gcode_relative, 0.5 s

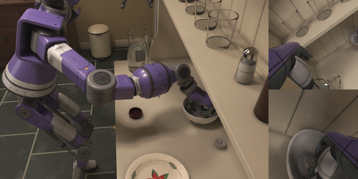R 644 -345 25, 0 0 -100, 94 -34 0, 26, tips 17 19 107, 16 75 107, 6 44 74, -10 40 66. L 420 -16 365, 0 0 -100, -100 0 0, 96, tips 15 12 123, 21 -106 124, 4 -106 125, -13 -107 122. Camera 346 -1070 743, 3 79 -62, 100 -7 -4

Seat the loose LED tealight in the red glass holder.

T1 G91 G1 X2.1 Y-9.5 Z56.0 A0.0 B-0.1 C-5.4 S26.2
